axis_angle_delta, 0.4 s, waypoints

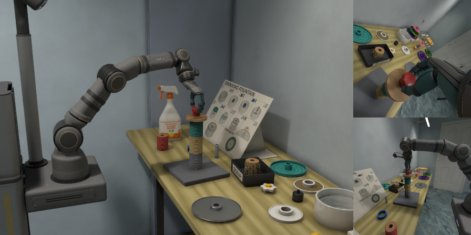R 562 -5 276, 0 0 -100, 20 -98 0, 32, tips 13 17 105, 18 62 106, 3 61 105. Base. Camera -48 -1522 722, 31 91 -28, 94 -33 0

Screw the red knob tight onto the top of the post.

position: -0.1 -0.1 0.0; rotation: 0.00 0.00 1.00 23.5; gripper: 3.4; thumb: 0.0 -0.1 0.0; index: 0.0 0.1 0.0; middle: 0.0 0.1 0.0
base: 0.0 0.0 0.0
